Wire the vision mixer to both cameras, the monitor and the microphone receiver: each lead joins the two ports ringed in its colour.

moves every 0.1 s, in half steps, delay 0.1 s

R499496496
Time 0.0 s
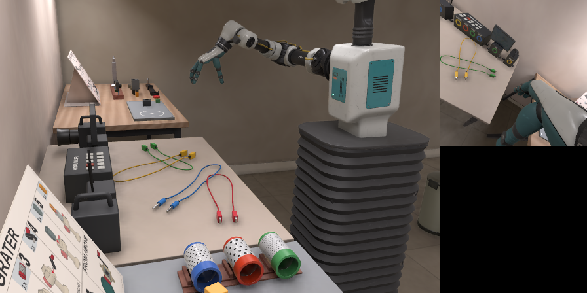C519 R490566651500600500403500475096t515488623i521606624m504606625r487607622l472604602e576541705

R499498498
R500504500501498498500
R501514502501496496500e490528495
R502528506502494491500e489544491
R502542506502490487500e482566489
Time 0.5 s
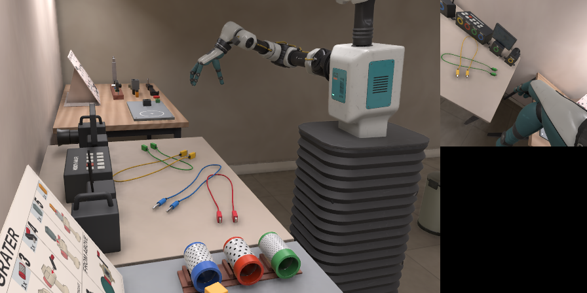C519 R490568652502600500404502473096t515488623i521606624m504606625r487607622l472604602e575542705

R504552507504486484500e480572483
R507566504504482480500
R514576498504476478500
R516578491501472477500
R521578485499470475500
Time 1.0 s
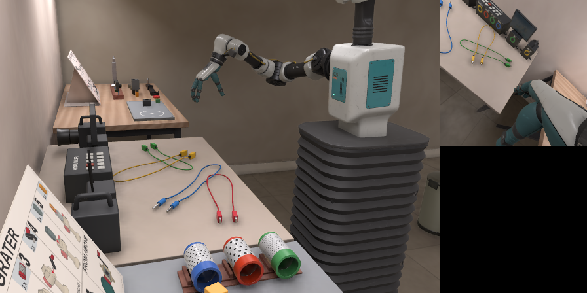C519 R493584653518598504411518459096t515488623i521606624m504606625r487607622l472604602e570562700

R525578478497470476500
R526570475498470478500
R525562474496470480500
R523550472497472482500
R520538475496478487500
